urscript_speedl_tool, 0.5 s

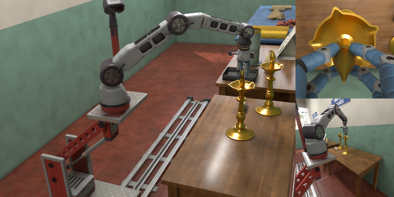R 485 724 1838, -1 100 0, 42 1 91, 13, tips 19 -15 145, 18 14 145, -18 10 144, -18 -11 144. Base. Camera 1844, -3 41 91, 100 7 0

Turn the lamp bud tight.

speedl(in_tool([-0.001, 0.000, 0.001, -0.01, -0.01, 2.07]), a=5)
rq_move(255)
set_thumb([0.000, 0.000, 0.000])
set_index([0.000, 0.000, 0.000])
set_middle([0.000, 0.002, 0.001])
set_ring([0.000, -0.002, 0.001])
set_base([0.000, 0.000, 0.000])
